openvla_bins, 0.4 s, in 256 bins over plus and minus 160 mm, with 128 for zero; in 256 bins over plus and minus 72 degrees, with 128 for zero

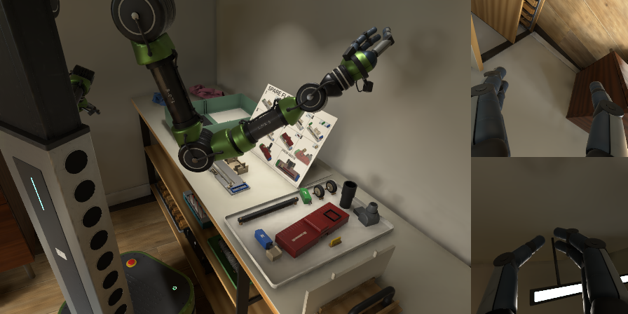R 365 -310 801, 60 -75 26, -50 -10 86, 14, tips 0 -16 146, 12 15 146, -12 15 146. L -681 -162 1420, -15 49 86, -53 69 -49, 126, tips 0 75 145, 12 -74 147, -12 -74 147. Base. Camera 1529, 2 -85 -53

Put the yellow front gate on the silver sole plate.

132 184 150 119 119 175 28 128 128 128 128 128 128 128 128 128 128 128 128 128 128 128 255 128 128 128 128 128 128 128 128 128 128 128 128
